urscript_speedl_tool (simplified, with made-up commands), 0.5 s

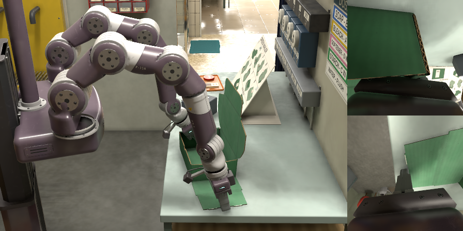R 132 894 1164, 22 98 3, -16 0 99, 0. L 86 881 1559, 54 80 25, -15 -20 97, 30. Base. Camera 909, -1 44 90, 100 3 0

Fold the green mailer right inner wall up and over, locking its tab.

right: speedl(in_tool([-0.001, 0.009, -0.006, 0.00, 0.00, 0.00]), a=5)
right: rq_move(255)
left: speedl(in_tool([0.000, -0.001, 0.000, 0.00, 0.00, 0.00]), a=5)
left: rq_move(175)
set_base([0.000, 0.000, 0.000])
